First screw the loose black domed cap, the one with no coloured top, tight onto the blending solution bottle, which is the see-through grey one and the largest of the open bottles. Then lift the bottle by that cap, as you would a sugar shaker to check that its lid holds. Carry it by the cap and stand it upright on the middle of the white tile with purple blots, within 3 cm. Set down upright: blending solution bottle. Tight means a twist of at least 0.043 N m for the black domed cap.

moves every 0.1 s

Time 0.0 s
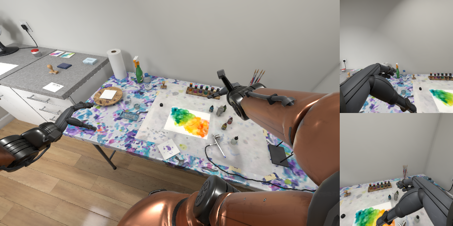C549 R550587354458568560582500557081t513490603i518589604m503590605r489590602e534523244 L428601334566560545529535411081t513510603i518411604m503411605r489410602e425530241

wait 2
Ri501500500r500491501
Rm501500500r500464495
Ri502500500m502500500r502447472
Rr502458456
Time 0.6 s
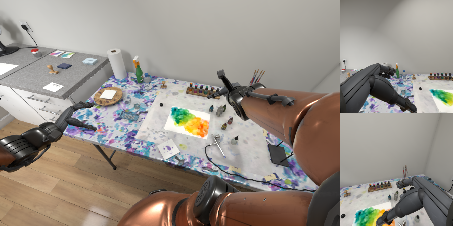C549 R550587354458568560582500557081t513490603i519589604m504590605r489551595e534523244 L428601334566560545529535411081t513510603i518411604m503411605r489410602e425530241

Rr502482465
Rr501497483
Rr500499494
Rr500500495
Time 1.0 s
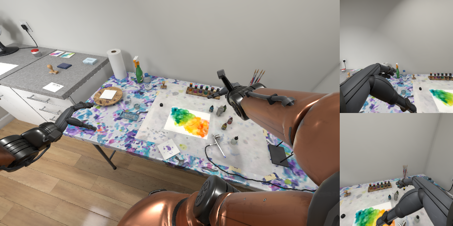C549 R550587354458568560582500557081t513489603i520589604m505590605r492533559e534523244 L428601334566560545529535411081t513510603i518411604m503411605r489410602e425530241

R500502500e500503500 L500502500
R500509500e500510500 L500509500e500510500
R500518500e500517500 L500518500e500518500
R500524500e498521502 L500524500e499522502
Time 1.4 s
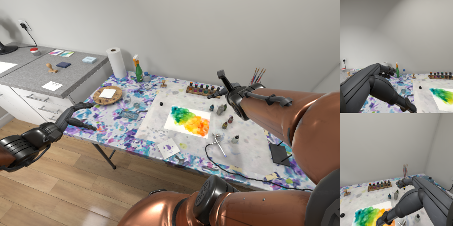C549 R550587354458568560582500557081t513489603i520589604m505590605r492533555e534523245 L428601334566560545529535411081t513510603i518411604m503411605r489410602e425530242

R500525500e496521504 L500525500e499523503
R500523500e497520503 L500523500e500521502
R500519500e502521498 L500518500e501520499
R500511499e506518494 L501510500e501515495
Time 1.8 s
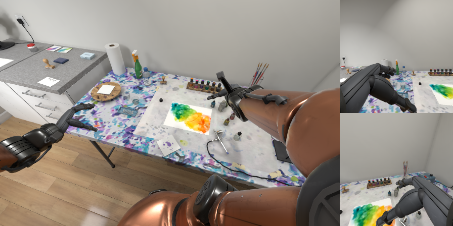C549 R550588354458568560582500557081t513489603i520589604m505590605r492533555e533523245 L428602334566560545529535411081t513510603i518411604m503411605r489410602e425531242

Re504509496 L500502499e501506496
hold
R500499501 L500500500
hold
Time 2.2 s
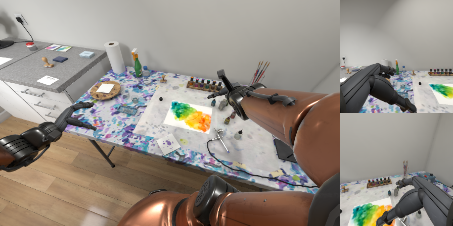C549 R550587354458568560582500557081t513489603i520589604m505590605r492533555e534523244 L428600334566560545529535411081t513510603i518411604m503411605r489410602e425530241

hold
hold
R501499502
R502498506500499500500
R503497510500498500500
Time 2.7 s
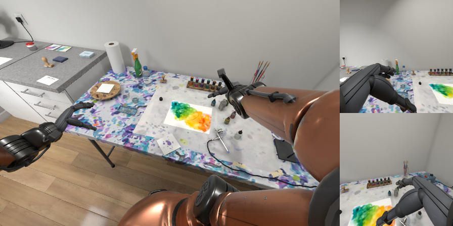C549 R551586356458568560582500557081t513489603i520589604m505590605r492533555e536523245 L428601334566560545529535411081t513510603i518411604m503411605r489410602e425530241

R503497514499498500500
R504496519499497500500
R505496523499497500500
R506498527499496500500
